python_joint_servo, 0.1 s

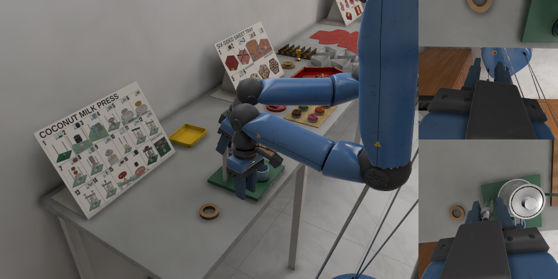R joints -49 24 70 -14 -74 37, 495 180 154, 39 9 -92, 23 -97 0, 33. L joints 11 -17 116 0 -99 -9, 325 265 127, 0 0 -100, 4 -100 0, 31. Torso joints 831. Base. Camera -210 829 788, 65 -54 -54, -67 -74 -6
right.servo_j([-0.854, 0.410, 1.219, -0.248, -1.296, 0.644])
right.gripper.move(0.033)
left.servo_j([0.200, -0.294, 2.022, 0.001, -1.730, -0.161])
left.gripper.move(0.031)
torso.move(0.831)
base.move(0.000, 0.000, 0.000)

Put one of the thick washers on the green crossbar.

right.servo_j([-0.855, 0.407, 1.311, -0.244, -1.382, 0.622])
left.servo_j([0.141, -0.342, 2.057, 0.001, -1.718, -0.293])
left.gripper.move(0.036)
